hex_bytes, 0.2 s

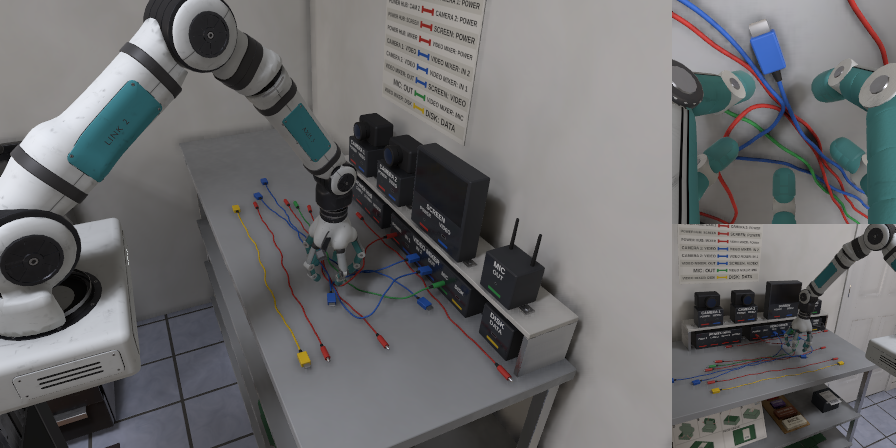R -11 688 900, -3 100 8, -37 -8 92, 70, tips 0 -43 147, 40 -13 147, 25 35 147, -25 35 147, -41 -13 147. Base. Camera 755, 0 53 85, 100 0 0

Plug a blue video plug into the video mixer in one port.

8017F780381D8058488BE800800800800800800800800800800800800800800800800800800
